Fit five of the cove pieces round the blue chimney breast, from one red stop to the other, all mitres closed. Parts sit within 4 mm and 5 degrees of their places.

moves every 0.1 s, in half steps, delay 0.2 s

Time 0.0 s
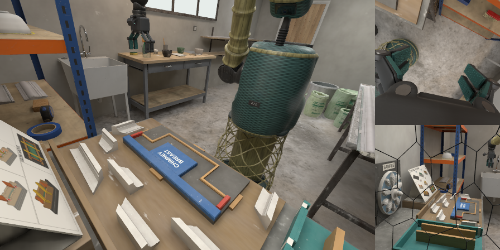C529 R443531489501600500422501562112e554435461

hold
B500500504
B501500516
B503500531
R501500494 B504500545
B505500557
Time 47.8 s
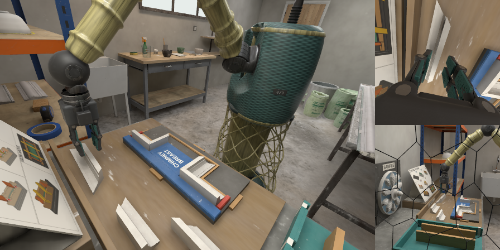C529 R428587361500600500574500567036e492445419

R502508501
R500518500
R500528500
R500530500
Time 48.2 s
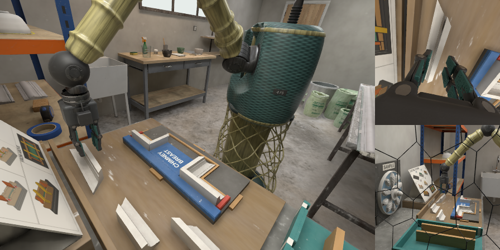C529 R428588361500600500573500568036e491446418

R502526501
R502518501
R503508499
hold
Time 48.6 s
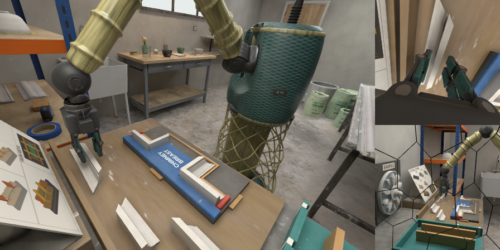C529 R428594361500600500573500568036e490449417

hold
R502500501500500500464
hold
hold
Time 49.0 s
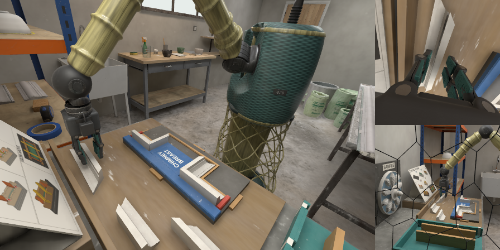C529 R428595361500600500573500568036e489449416

R500498500
hold
hold
hold
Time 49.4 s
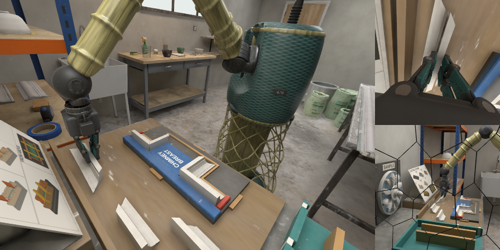C529 R428595361500600500573500568014e489449416

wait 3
R502496501
hold
hold
R503496499
hold
R503494499500498500500
R505484503500494500500
R511472504500488500500
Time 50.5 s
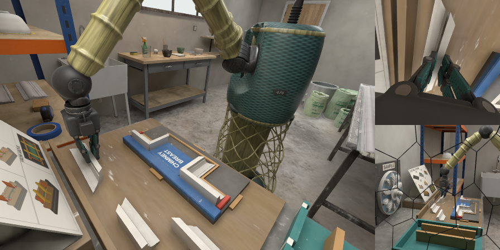C529 R428595361501600500573500568014e489449417

R527456506500472500500
R542440510502454501500
R561432514499434502500e513444565
R571436517500420500500e505446576
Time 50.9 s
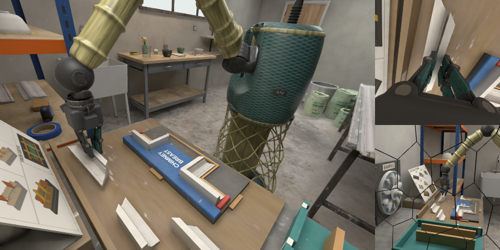C529 R435585362500600500552500585014e492442422

R574450519500414500500e501454574
R574464519500414500500e496466567
R577482519503412499500e490478561
R577492519503412499500
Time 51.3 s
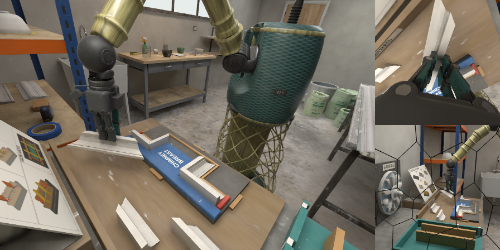C529 R451576366500600500490500600014e493432438

R575498518500414500500
R575498518498412499500
R577498519500412500500e474502550
R577498519501412498500
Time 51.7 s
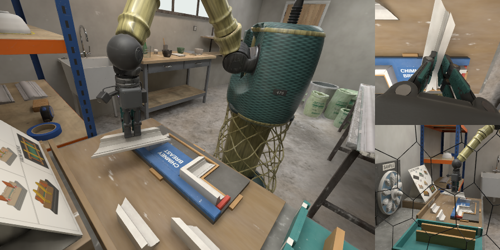C529 R467575370500600500431500572014e490429448

R577498519501414498500
R576498520500412500500
R577498519500412500500e472512537
R577498519501412498500e467520534
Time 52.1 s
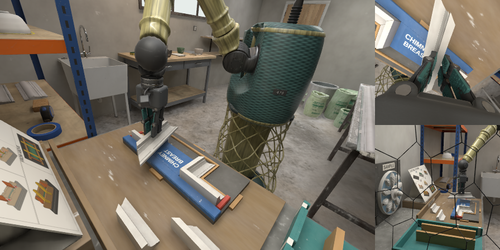C529 R483575374499600500401499515014e486430457

R574498519501414498500e467520529
R574498519500416500500e469522526
R571498517500422500500e471522518
R559500513499434497500e478520510
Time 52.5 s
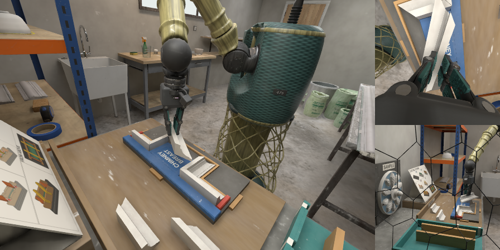C529 R497575378499600500409499459014e479434463

R539504508499456497500e484516504
R520508505501476498500e489512498
R510510503501490498500e492508493
R503510502500496500500e496506491
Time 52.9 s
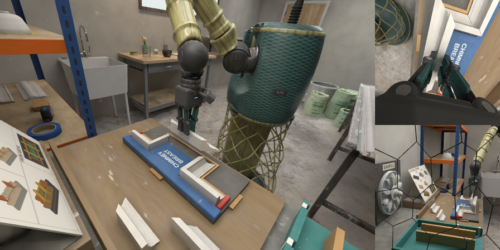C529 R506576380500600500429500430014e476437464

R502508501e499504495
hold
hold
hold
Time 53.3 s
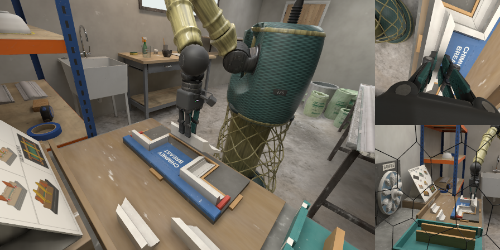C529 R506578380500600500430500429014e476438462

R498502499
R497506498501500503500
R497510498
R501514498
R499522497
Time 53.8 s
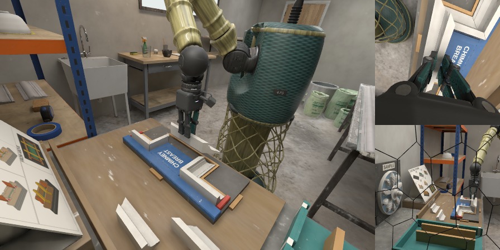C529 R505580380499600500430499429014e476437460

R498528496
R494530494
R494530494
R496524495e492514482
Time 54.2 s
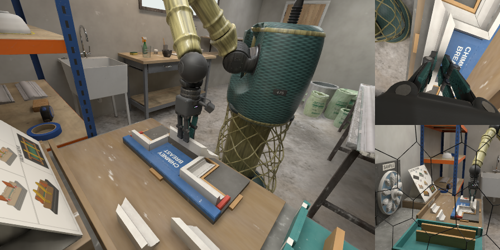C529 R504586379499600500430499429014e476439455

R499518497
R500512500
R502510501
R502506501
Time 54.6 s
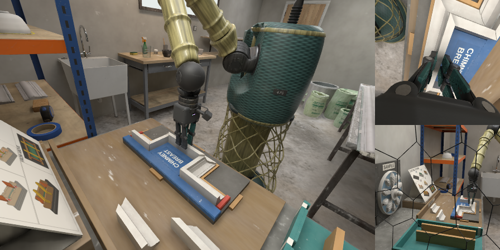C529 R504591378499600500430499429014e476441451

R502504501500500500500
hold
hold
R502504501498500499522
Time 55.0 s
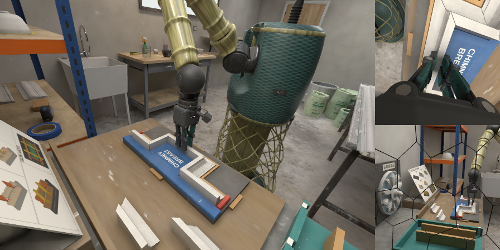C529 R504591379499600500430499429014e476441450

hold
hold
hold
hold
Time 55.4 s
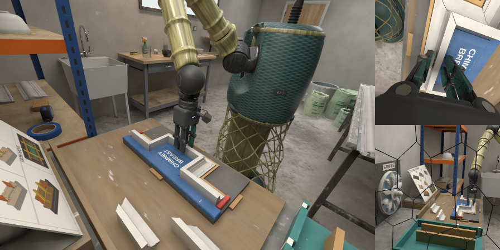C529 R504592379499600500430499429036e476442450

hold
R501494498
R501482498
R502464504
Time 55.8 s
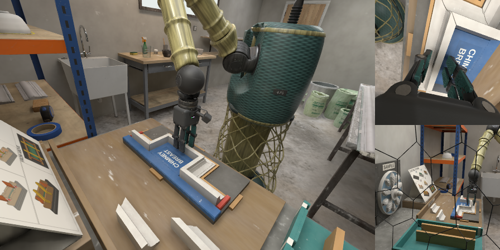C529 R504592379499600500430499429036e476442451

R505444512e501482551
R507430525502500501524e501478570
R510422535e505474584
R510434535500500500533
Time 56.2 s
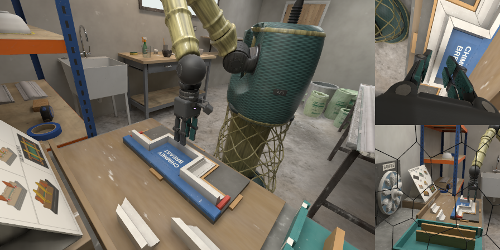C529 R504581381499600500430499429037e476438461

R507458525
R504478516
R503484511503500499500e531470506
R504482514e562446492
